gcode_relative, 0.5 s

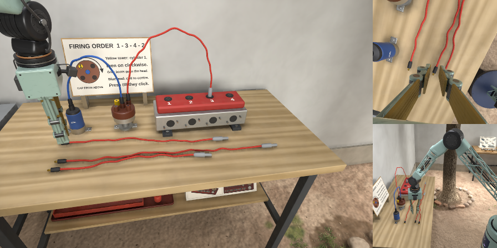R 772 -226 120, 3 3 -100, -98 -19 -3, 24. Base. Camera 149 -496 569, 80 -17 -58, -19 -98 3

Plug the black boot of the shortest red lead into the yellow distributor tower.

G91 G1 X-24.3 Y19.9 Z-15.3 A19.7 B3.3 C-5.3 S24.4
